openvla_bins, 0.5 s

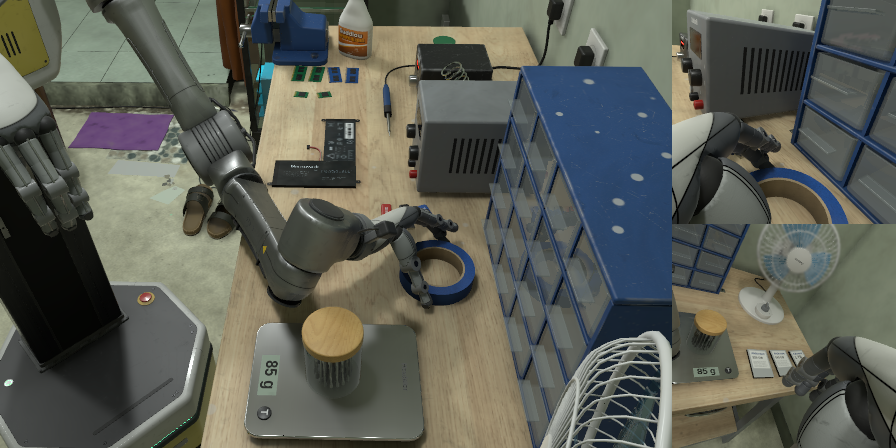R -302 -42 632, 0 73 69, 69 50 -52, 104, tips 9 -10 133, 25 112 135, 7 113 135, -11 113 131. L 157 60 910, 68 63 36, -30 70 -65, 104, tips 8 18 130, 26 -125 130, 7 -106 138, -19 -157 105. Camera 697, 0 -73 -69

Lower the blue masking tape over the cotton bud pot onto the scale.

128 128 128 128 128 128 255 128 128 128 128 128 128 128 128 128 128 128 128 128 129 127 128 128 128 252 128 128 128 128 128 128 128 130 128 128 128 128
